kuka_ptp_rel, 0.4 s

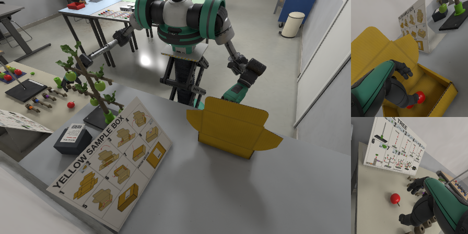R joints 11 53 -3 91 13 -56 54, 544 -547 836, 21 -17 -96, 74 -61 27, 63, tips 15 8 124, 24 86 125, 6 85 125, -10 40 66, -21 39 60. L joints -2 31 38 118 65 -83 -31, 424 415 928, 20 -8 -98, -91 37 -21, 47, tips 15 -16 124, 24 -78 125, 6 -78 125, -9 -40 66, -21 -39 60. Torso joints 253. Base. Camera 978 487 1497, -56 -34 -75, -46 89 -6

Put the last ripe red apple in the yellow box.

R: PTP_REL {A1 15.01, A2 -10.40, A3 -6.77, A4 -15.77, A5 -14.95, A6 -4.64, A7 8.15}
R: GRIP(62.8)
L: PTP_REL {A1 -0.03, A2 -0.02, A3 0.03, A4 0.06, A5 0.00, A6 -0.01, A7 0.01}
